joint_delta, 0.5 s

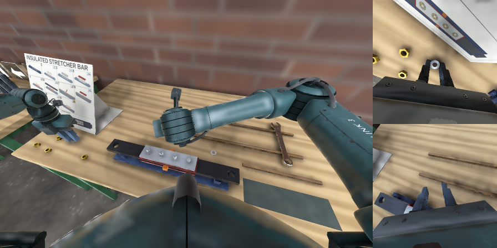R joints 87 12 -93 120 -139 91 -86, 422 55 123, 67 18 -72, 26 -97 0, 34. L joints 86 74 -99 82 91 -78 11, 443 503 17, -1 0 -100, 5 -100 0, 22. Torso joints 374. Base. Head 0 46. Camera 110 1 453, 70 0 -72, 0 -100 0

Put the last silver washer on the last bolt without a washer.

R488624542519697469393508 L562519554597499387578478 B500500500
